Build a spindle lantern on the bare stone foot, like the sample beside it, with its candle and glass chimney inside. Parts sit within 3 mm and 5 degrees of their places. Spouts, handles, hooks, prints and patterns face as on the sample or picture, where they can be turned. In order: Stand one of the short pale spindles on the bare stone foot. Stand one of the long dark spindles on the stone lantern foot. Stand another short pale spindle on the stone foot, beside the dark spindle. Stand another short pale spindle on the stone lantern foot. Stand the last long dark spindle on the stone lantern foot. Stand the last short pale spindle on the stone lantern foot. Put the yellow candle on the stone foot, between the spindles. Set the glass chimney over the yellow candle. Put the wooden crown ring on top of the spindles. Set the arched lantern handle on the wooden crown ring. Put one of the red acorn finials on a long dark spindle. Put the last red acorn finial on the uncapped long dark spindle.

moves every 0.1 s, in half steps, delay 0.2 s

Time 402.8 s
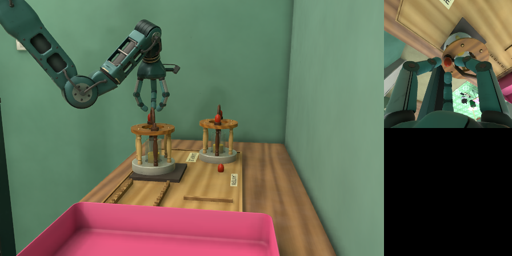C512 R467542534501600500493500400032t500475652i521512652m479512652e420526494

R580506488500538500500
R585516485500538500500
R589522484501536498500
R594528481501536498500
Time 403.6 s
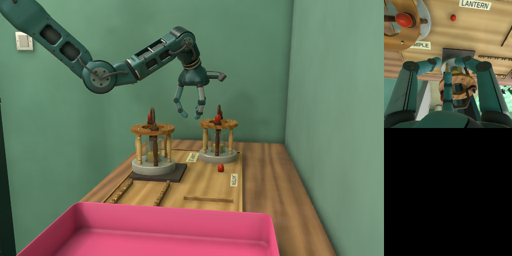C512 R506552526499600500438499422032t500475652i521512652m479512652e435514492

R569558483501536496500
R554558485499532498500
R534548490499524498500
R516534494501516498500
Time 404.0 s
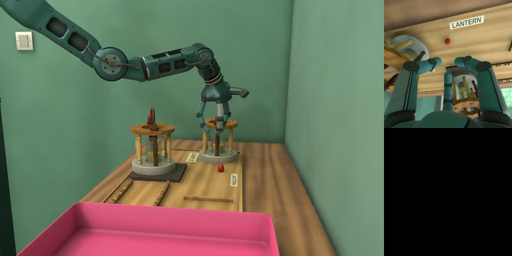C512 R519563523499600499422499438032t500475652i521512652m479512652e443505493

R505518497501508498500
hold
R499502502501500498500
hold
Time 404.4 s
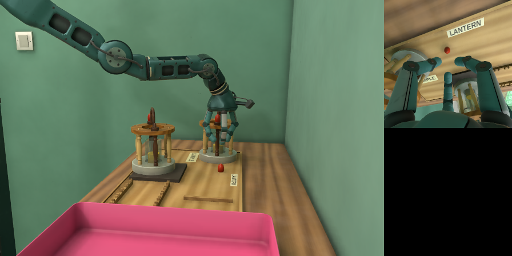C512 R521568522500600499417499444032t500476652i521512652m479512652e444504493

hold
hold
R498510499e498512499
R498526499e498528499
R500542500e500538500
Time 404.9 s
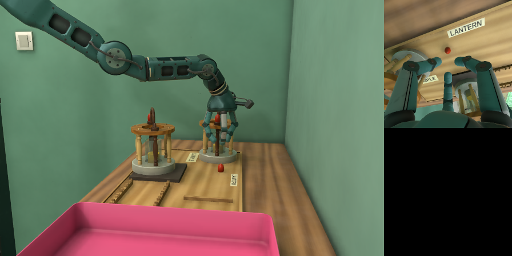C512 R521568522500600500417500444032t500476652i521512652m479512652e444505493

R502548501e502540501
R502548501e502540501
R500542500e500542500
R500530500e498544499
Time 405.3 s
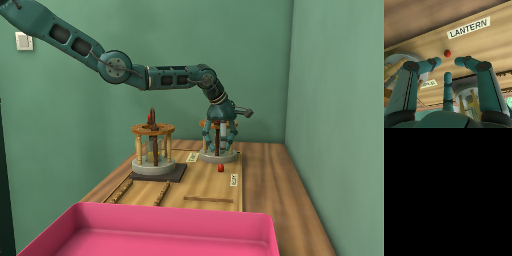C512 R521578522500600500417500444032t500476652i521512652m479512652e444513493

Re498530499
hold
hold
R498502499
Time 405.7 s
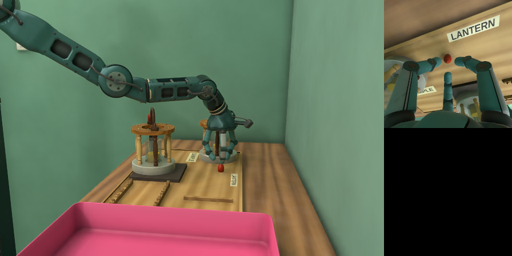C512 R522583522500600500417500444032t500476652i521512652m479512652e444520493

hold
R500502500
R502510501
R500520500
